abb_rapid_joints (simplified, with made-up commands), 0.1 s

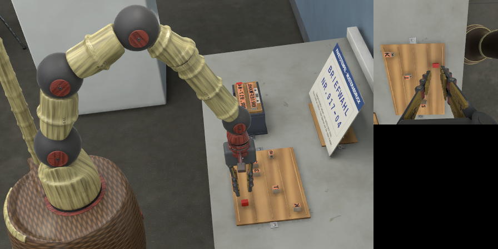R joints 14 17 40 97 1 26 -84, 518 -122 74, 1 1 -100, -93 37 0, 26. Torso joints 278. Camera 6 -1232 1385, 24 73 -64, 90 -41 -13
MoveAbsJ [14.3,16.8,39.6,96.8,1.0,26.2,-83.7], v10, fine, tool0;
g_MoveTo 25.7;
Set_torso [278.5];

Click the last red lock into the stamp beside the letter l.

MoveAbsJ [15.3,18.0,40.3,96.3,0.0,24.9,-84.2], v150, fine, tool0;
